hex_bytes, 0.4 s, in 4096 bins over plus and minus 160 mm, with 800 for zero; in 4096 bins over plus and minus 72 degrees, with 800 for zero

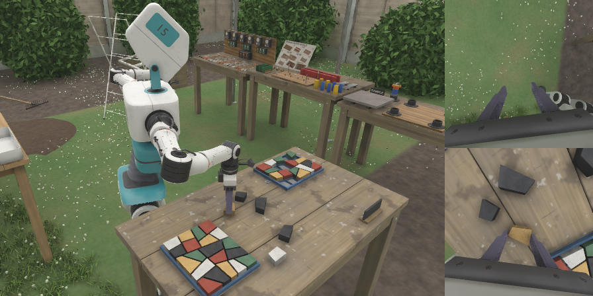R 37 836 1080, 0 100 0, 1 0 -100, 61. L -349 803 2012, 0 100 0, 75 0 -66, 68. Base. Camera 873, 1 47 88, 100 -1 0

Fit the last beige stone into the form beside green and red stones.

99062059B8008009B999B80080080080080080078B800800800
